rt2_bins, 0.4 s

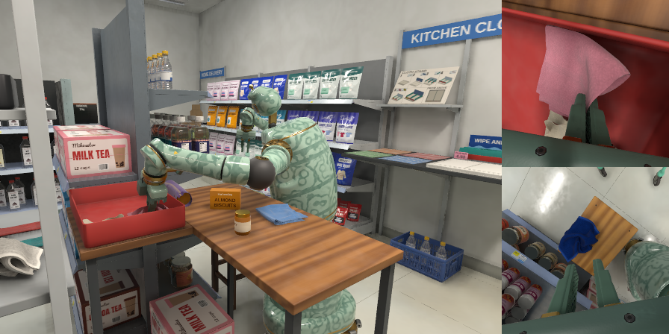R 360 -396 111, 7 -11 -99, -100 -2 -7, 21. L 534 509 47, 29 -32 -90, -61 67 -43, 3. Base. Camera 116 1373 374, 11 -97 -20, -99 -12 2

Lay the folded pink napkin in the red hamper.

0 128 128 128 128 128 128 206 114 142 116 128 128 128 255 128 128 128
